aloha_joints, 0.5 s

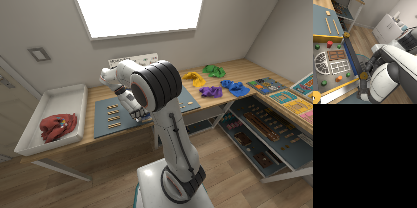R joints -21 21 98 -52 119 123, 478 95 82, -1 0 -100, -76 -65 0, 16, tips 24 40 154, 24 94 156, 8 62 105, -14 57 91, -30 56 84. Torso joints 403. Base. Camera 16 130 669, 64 -23 -74, -34 -94 0
[-0.372, 0.372, 1.705, -0.904, 2.075, 2.140, 0.12, 0.024, 0.040, 0.154, 0.024, 0.094, 0.156, 0.008, 0.062, 0.105, -0.014, 0.057, 0.091, -0.030, 0.056, 0.084, 0.403, 0.000, 0.000, 0.000]

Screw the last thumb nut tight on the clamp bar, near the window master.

[-0.371, 0.295, 1.636, -1.070, 2.290, 1.932, 0.12, 0.023, 0.040, 0.155, 0.024, 0.093, 0.156, 0.008, 0.062, 0.105, -0.014, 0.057, 0.093, -0.030, 0.056, 0.085, 0.403, 0.000, 0.000, 0.000]
